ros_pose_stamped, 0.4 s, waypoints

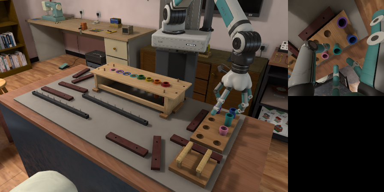R 579 377 125, 0 -1 -100, 23 97 -1, 64, tips 0 -40 147, 113 -37 129, 23 32 147, -24 33 147, -109 -35 132. Base. Camera 1354 310 571, -81 -32 -50, -36 93 0
pose: {position: {x: 0.5789, y: 0.3772, z: 0.1247}, orientation: {x: -0.118, y: -0.993, z: 0.003, w: 0.002}}
gripper: {position: 0.0639}
thumb: {thumb_x: 0.0000, thumb_y: -0.0399, thumb_z: 0.1467}
index: {index_x: 0.1126, index_y: -0.0368, index_z: 0.1290}
middle: {middle_x: 0.0233, middle_y: 0.0324, middle_z: 0.1469}
ring: {ring_x: -0.0236, ring_y: 0.0325, ring_z: 0.1468}
little: {little_x: -0.1094, little_y: -0.0353, little_z: 0.1324}
base: {forward: 0.0000, left: 0.0000, turn_left: 0.000}

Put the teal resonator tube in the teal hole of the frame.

pose: {position: {x: 0.5803, y: 0.3828, z: 0.1244}, orientation: {x: -0.118, y: -0.993, z: 0.000, w: 0.000}}
gripper: {position: 0.0638}
index: {index_x: 0.1125, index_y: -0.0368, index_z: 0.1291}
middle: {middle_x: 0.0235, middle_y: 0.0324, middle_z: 0.1469}
ring: {ring_x: -0.0235, ring_y: 0.0324, ring_z: 0.1469}
little: {little_x: -0.1133, little_y: -0.0365, little_z: 0.1285}
